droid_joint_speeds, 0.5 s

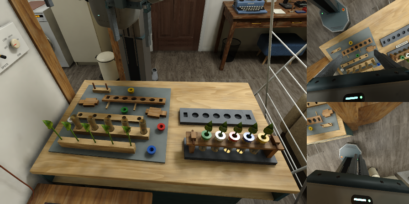R joints 126 38 -84 127 130 -94 92, 373 -142 1260, -1 0 -100, 0 -100 0, 6. L joints 135 65 -115 115 114 -98 48, 476 391 1200, 0 0 -100, 0 100 0, 128. Torso joints 747. Base. Camera 998 744 1485, -62 -33 -71, -43 90 -5

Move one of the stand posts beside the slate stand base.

[0.00, 0.00, 0.00, -0.01, 0.00, 0.00, -0.01, 0.95, -0.16, -0.10, 0.01, 0.03, -0.07, 0.16, -0.17, 0.49, 0.000, 0.000, 0.000, 0.000]
